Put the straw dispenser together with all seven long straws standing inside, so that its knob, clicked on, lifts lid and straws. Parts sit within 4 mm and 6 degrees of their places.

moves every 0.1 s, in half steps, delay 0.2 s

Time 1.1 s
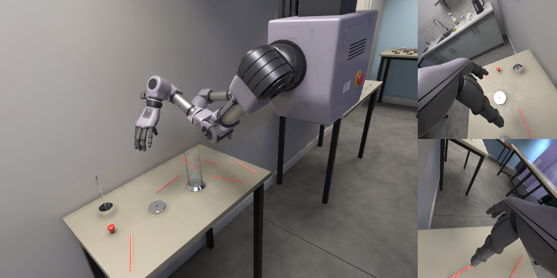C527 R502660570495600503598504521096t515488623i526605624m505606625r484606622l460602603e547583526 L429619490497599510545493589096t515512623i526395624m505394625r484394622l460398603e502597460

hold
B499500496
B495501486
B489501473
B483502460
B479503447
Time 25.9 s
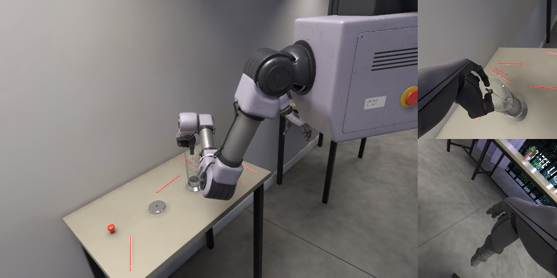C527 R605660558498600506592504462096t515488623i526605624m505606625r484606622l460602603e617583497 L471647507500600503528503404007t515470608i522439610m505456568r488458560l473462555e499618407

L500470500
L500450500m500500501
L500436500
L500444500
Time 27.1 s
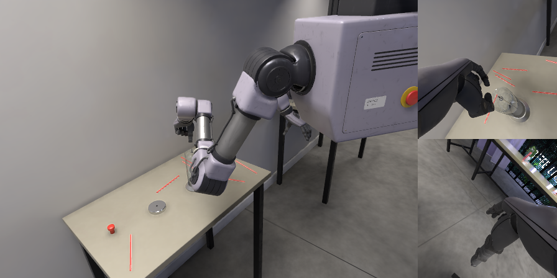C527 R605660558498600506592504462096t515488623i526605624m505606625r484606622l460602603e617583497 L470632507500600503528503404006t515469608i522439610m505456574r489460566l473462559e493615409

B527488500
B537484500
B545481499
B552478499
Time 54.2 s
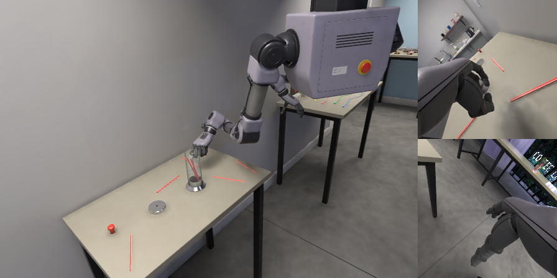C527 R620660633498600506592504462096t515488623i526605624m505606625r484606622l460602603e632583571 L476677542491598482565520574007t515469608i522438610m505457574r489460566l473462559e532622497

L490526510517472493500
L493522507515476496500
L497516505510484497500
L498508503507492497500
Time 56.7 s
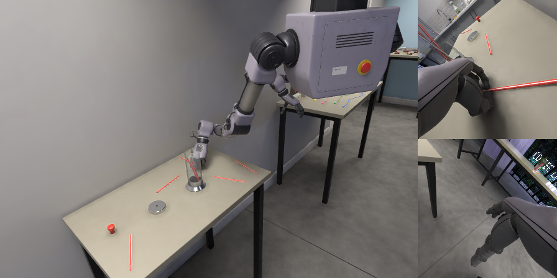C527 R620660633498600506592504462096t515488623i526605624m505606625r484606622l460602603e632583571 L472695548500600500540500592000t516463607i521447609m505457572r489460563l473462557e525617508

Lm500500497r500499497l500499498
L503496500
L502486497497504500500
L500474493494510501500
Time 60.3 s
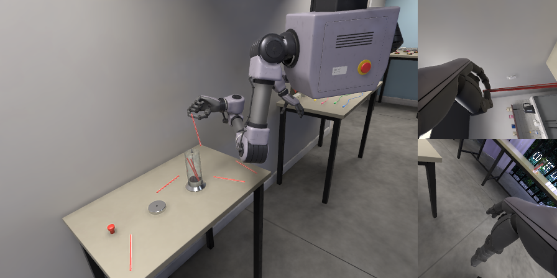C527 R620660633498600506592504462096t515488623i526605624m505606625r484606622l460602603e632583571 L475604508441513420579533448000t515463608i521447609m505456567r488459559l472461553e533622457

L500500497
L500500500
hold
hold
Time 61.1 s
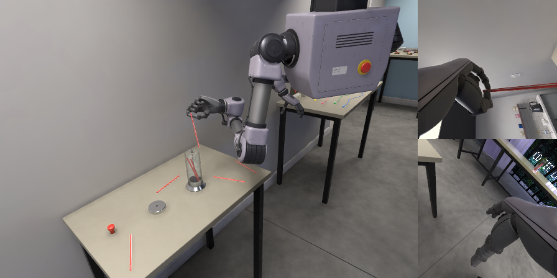C527 R620660633498600506592504462096t515488623i526605624m505606625r484606622l460602603e632583571 L475603506441507419578534447000t515463608i521447609m505456567r488459559l472461553e531621455

L503546500506500516500
L501568498503498510500
L501582498
L500590500
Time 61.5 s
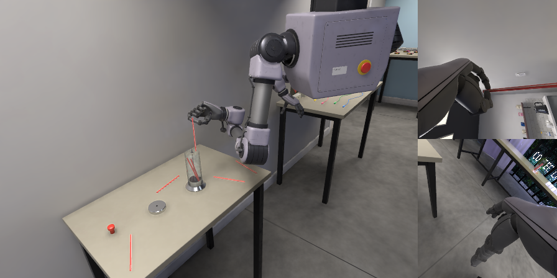C527 R620660633498600506592504462096t515488623i526605624m505606625r484606622l460602603e632583571 L476612506441503419573546449000t515463608i521447609m505456567r488459559l472461553e534621454

L500592500500502500500
L500590500
L500578500
L500562500t501498500i500503499
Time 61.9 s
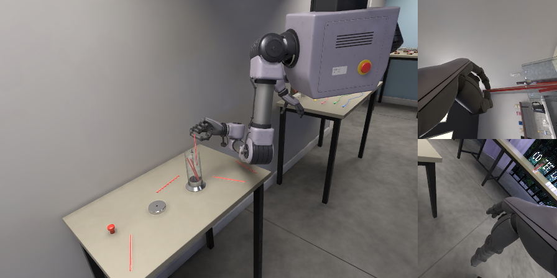C527 R620660633498600506592504462096t515488623i526605624m505606625r484606622l460602603e632583571 L476630506441502419572546448000t515463608i521447609m505456567r488459559l472461553e537622455

L500544500t500499500i500501500
L500526500t500501500i500499500
L500512500
Lt500501499i500499499
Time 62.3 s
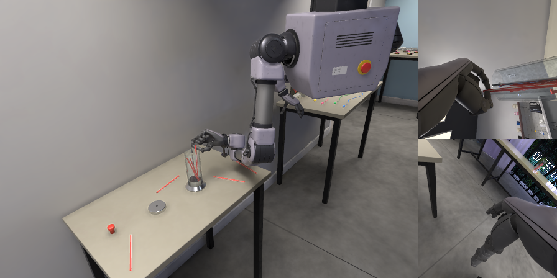C527 R620660633498600506592504462096t515488623i526605624m505606625r484606622l460602603e632583571 L476642506441502419572546448000t515463608i521447610m505456567r488459559l472461553e540623459

Lt500501500i500499500
Lt500503500i500497500
Lt500504500i500496500
Li500495500m500501503r500501503l500501502
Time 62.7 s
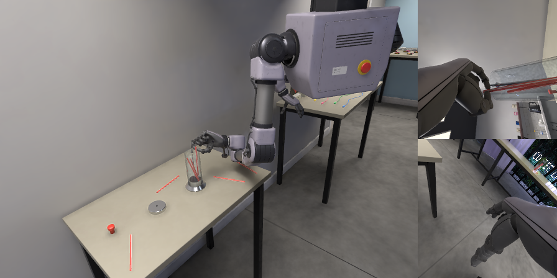C527 R620660633498600506592504462096t515488623i526605624m505606625r484606622l460602603e632583571 L476643506441503419572546448000t515464608i522446609m505456567r488459559l472461553e540623459

Lt500501500m500501505r500501505l500501504
Lm500500506r500501505l500501504
Lt501499501i500499500m500500504r500500504l500501504
L500498500t500501501i500498500m500500503
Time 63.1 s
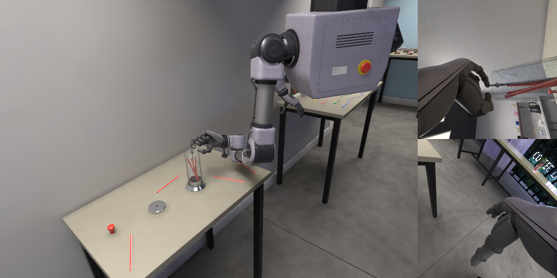C527 R620660633498600506592504462096t515488623i526605624m505606625r484606622l460602603e632583571 L476643506441503419572546448004t515468608i522441610m505457570r489460563l473462556e540623459

L499492502
L498482503501498498500t500501500
L493472507503496495500
L484462513509496491500
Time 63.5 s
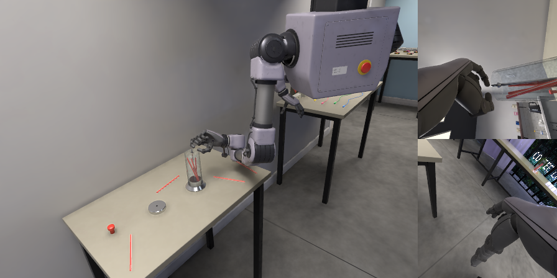C527 R620660633498600506592504462096t515488623i526605624m505606625r484606622l460602603e632583571 L476641506441503419572546449006t515468609i522439610m505457574r489460566l473462559e540623459

L471456521512496486500
L457460526517494480500
L444466527522496476500
L434472525524500476500
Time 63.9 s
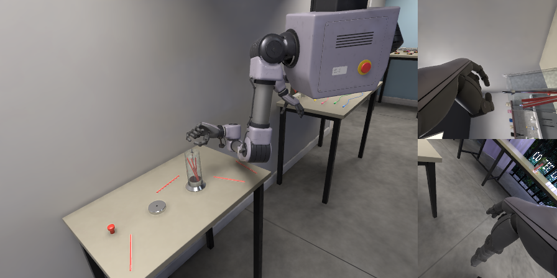C527 R620660633498600506592504462096t515488623i526605624m505606625r484606622l460602603e632583571 L471634509444513418578543454006t515468609i522439610m505457574r489460566l473462559e536623460

L425480516524504476500
L420488510524508476500
L415496506524512476500
L411504501524514476500
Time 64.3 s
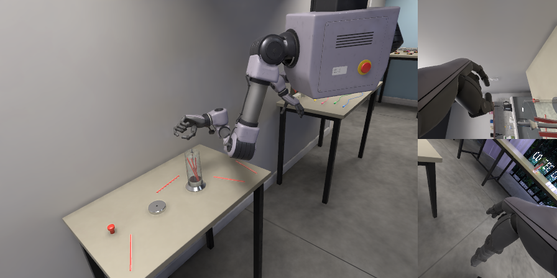C527 R620660633498600506592504462096t515488623i526605624m505606625r484606622l460602603e632583571 L456630514449538423585535461006t515468609i522439610m505457574r489460566l473462559e523621464

L413514495524514476500
L414524491524512476500
L418534484526508474500
L426542480526504474500
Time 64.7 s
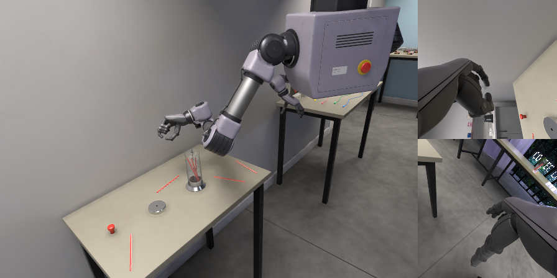C527 R620660633498600506592504462096t515488623i526605624m505606625r484606622l460602603e632583571 L438632514451560436587527458006t515468609i522439610m505457574r489460566l473462559e502609457

L440550475526500474500
L451556473527496475500
L457560470529494476500
L465560470529492476500
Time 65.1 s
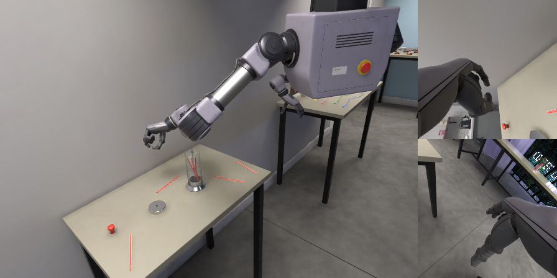C527 R620660633498600506592504462096t515488623i526605624m505606625r484606622l460602603e632583571 L423643510463578450590518461006t515468609i522439610m505457574r489460566l473462559e484588448

L473564469529494476500
L479566471529496479500
L489574470531500480500
L501576471531504480500
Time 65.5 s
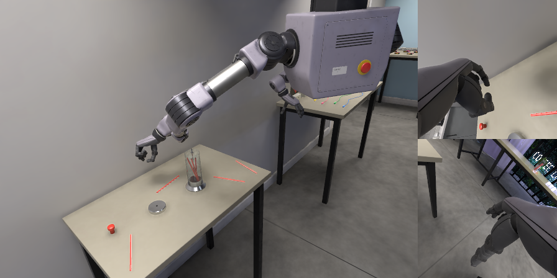C527 R620660633498600506592504462096t515488623i526605624m505606625r484606622l460602603e632583571 L416657504480592466594509468006t515468609i522439610m505457574r489460566l473462559e476574446

L518580471530508482500
L527580475526514484500
L535572481522516486500
L537558489517514490500
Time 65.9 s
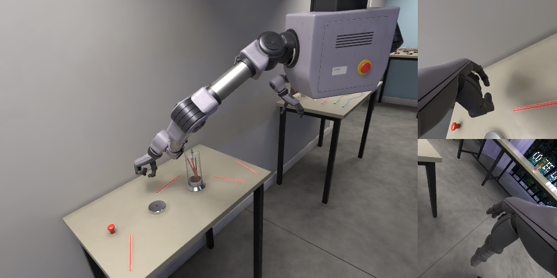C527 R620660633498600506592504462096t515488623i526605624m505606625r484606622l460602603e632583571 L418674499493599488594502466006t515468609i522439610m505457574r489460566l473462559e480578441

L529540493512510494500
L518524495508506496500
L508510499504504498500
hold
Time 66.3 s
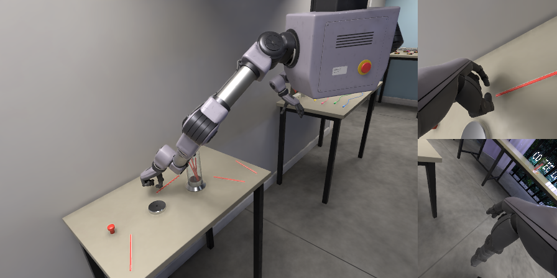C527 R620660633498600506592504462096t515488623i526605624m505606625r484606622l460602603e632583571 L425685497500600499591500458006t515468609i522439610m505457574r489460566l473462559e489586437

hold
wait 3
L499510504
L501520508
L505532511
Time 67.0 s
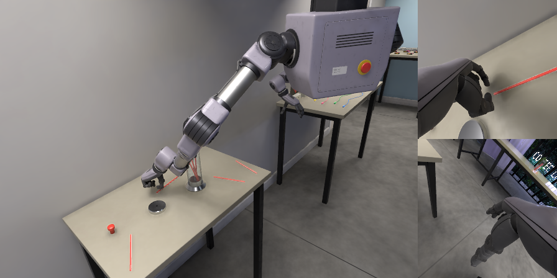C527 R620660633498600506592504462096t515488623i526605624m505606625r484606622l460602603e632583571 L426686497500600500590500457006t515468609i522439610m505457574r489460566l473462559e490588437

L504538508t500498500i500502500
L501534506t500494500i499505500
L500520503
L500508500i499505500
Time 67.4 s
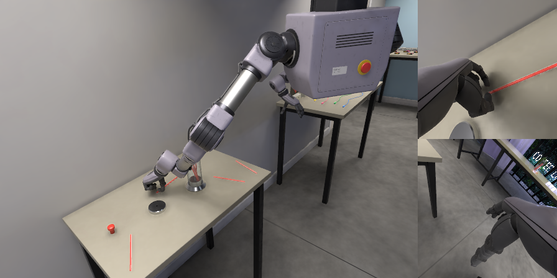C527 R620660633498600506592504462096t515488623i526605624m505606625r484606622l460602603e632583571 L426692498500600500590500457006t515468609i522439610m505457574r489460566l473462559e494595441

L501504498t500498500i499505500
Lt500498500i499505500
Lt500502500i500501500
Lt501499498i500501498m500500498r500500498l500500499
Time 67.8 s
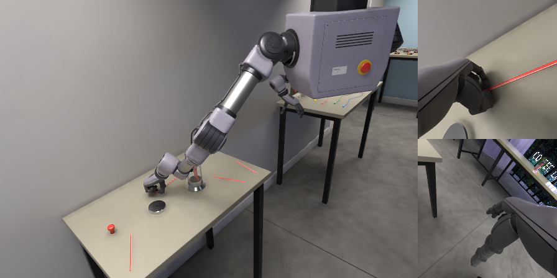C527 R620660633498600506592504462096t515488623i526605624m505606625r484606622l460602603e632583571 L426694499500600500590500457000t515462608i522445609m505457574r489460566l473462559e495598442

Lm500500497r500500497l500500497
Lt501497499i500503499m500500497
Lm500500497r500500497
Lm500500497r500500497l500500498
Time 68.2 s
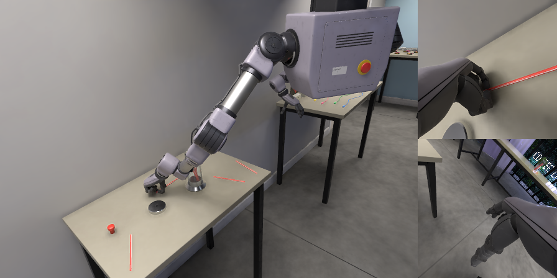C527 R620660633498600506592504462096t515488623i526605624m505606625r484606622l460602603e632583571 L426695499500600500590500457000t516463607i522446608m505456572r489460564l473462557e496598443

Lm500500497
L501500498m500500497r500499498l500499498
L498492499
L493480500496498502500
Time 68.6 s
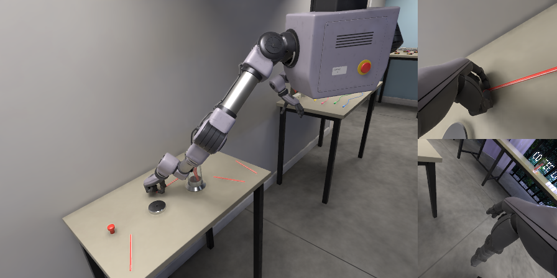C527 R620660633498600506592504462096t515488623i526605624m505606625r484606622l460602603e632583571 L426694499500600500590500457000t516463607i521447609m505456569r489460561l473462555e496598443

L483458503490496503500
L475440507485496504500
L473426510477494506500
L480418515470494508500
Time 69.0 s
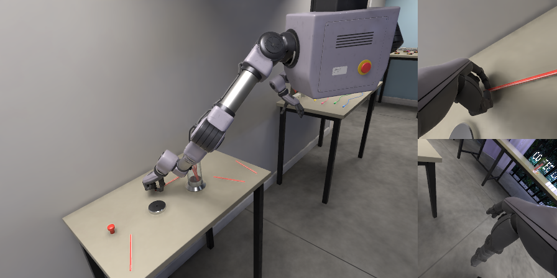C527 R620660633498600506592504462096t515488623i526605624m505606625r484606622l460602603e632583571 L425690499499600497591500458000t515463608i521447609m505456567r488459560l473461554e493594441

L495420518467498509500
L511424520464502509500
L524428522465504512500
L536428525465508515500
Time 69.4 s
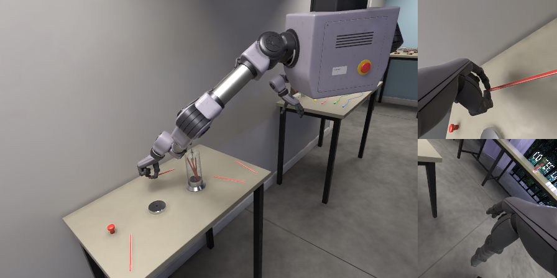C527 R620660633498600506592504462096t515488623i526605624m505606625r484606622l460602603e632583571 L421673501494597477592497462000t516463608i521447609m505456567r488459560l473461554e482582442

L545428527469512517500
L553428530473514520500
L556426532482514526500
L559424534487514530500
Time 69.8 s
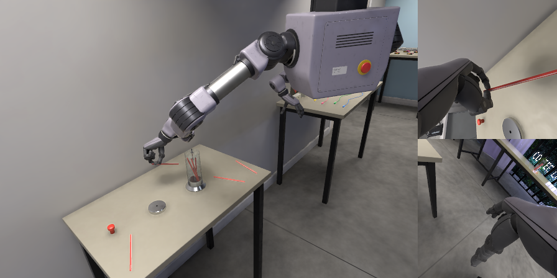C527 R620660633498600506592504462096t515488623i526605624m505606625r484606622l460602603e632583571 L427657505481587455590497457000t515463608i521447609m505456567r488459560l473461554e479578444

L561422531491512533500
L564422528496510537500
L567422520498506538500
L568424511499502536500
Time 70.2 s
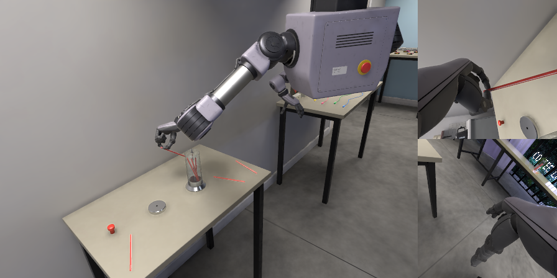C527 R620660633498600506592504462096t515488623i526605624m505606625r484606622l460602603e632583571 L439640512459576450585511448000t516463608i521447609m505456567r488459559l473461554e486587443

L569424502498500538500
L569428495494498537500
L568436487488496535500
L566442483481496533500
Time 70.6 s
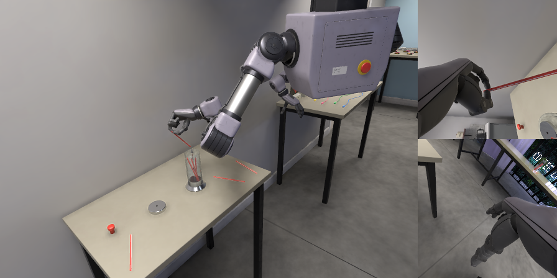C527 R620660633498600506592504462096t515488623i526605624m505606625r484606622l460602603e632583571 L454621514437560450576535445000t515463608i521447609m505456567r488459559l473461554e508608444

L558452480477498530500
L552460478470498525500
L541470480466500520500
L531480483467502516500
